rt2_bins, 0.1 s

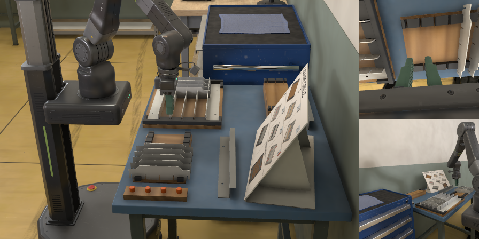R 388 -311 123, 0 1 -100, 0 -100 -1, 20. Base. Camera 584 -1818 853, -10 89 -45, 100 9 -3

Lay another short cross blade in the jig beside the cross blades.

0 126 108 125 128 128 128 209 128 128 128
